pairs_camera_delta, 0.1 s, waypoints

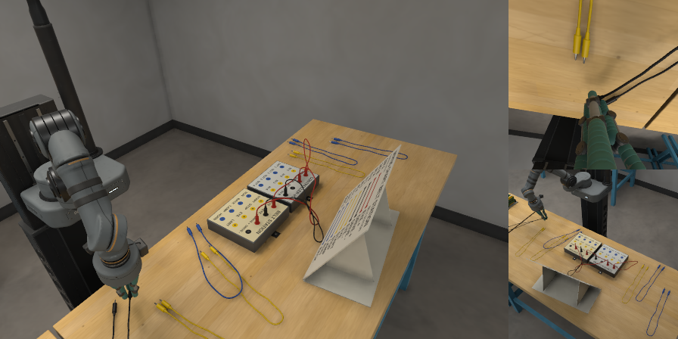R -337 329 935, -11 67 73, 27 73 -63, 14. Base. Camera 832, -5 -83 -56

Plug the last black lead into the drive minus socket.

position x=+68 y=-62 z=+31 rotation rx=-16.9 ry=-3.7 rz=-2.1 grip=-14 | base forward=+0 left=+0 turn_left=+0.0
